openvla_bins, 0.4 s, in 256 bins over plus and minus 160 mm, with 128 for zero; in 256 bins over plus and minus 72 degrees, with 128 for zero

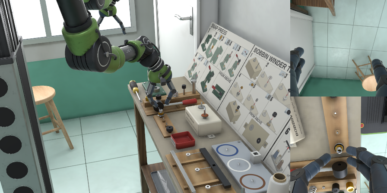R 62 21 1405, 5 91 42, -98 13 -17, 29, tips 0 -24 146, 12 23 147, -12 23 147. L -181 -329 1850, 6 91 42, -98 14 -16, 126, tips 0 75 145, 12 -74 147, -12 -74 147. Base. Camera 689, -6 -91 -42

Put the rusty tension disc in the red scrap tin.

171 118 87 128 128 128 59 128 128 128 128 128 128 128 128 128 128 128 128 128 128 128 255 128 128 128 128 128 128 128 128 128 128 128 128
